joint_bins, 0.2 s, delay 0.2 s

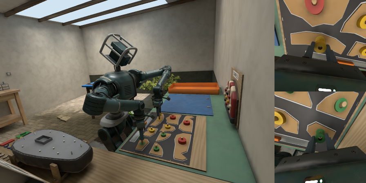R joints 102 60 -124 140 -105 70 -130, 282 -216 64, 1 0 -100, 51 -86 0, 31. L joints 100 39 -120 135 79 -68 97, 289 134 64, 0 0 -100, 1 -100 0, 36. Torso joints 398. Base. Camera 637 -907 559, -44 86 -25, 90 43 -10

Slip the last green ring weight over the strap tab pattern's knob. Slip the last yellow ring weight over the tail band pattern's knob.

125 127 127 127 125 126 129 49 125 127 127 127 125 129 129 61 128 128 128 128
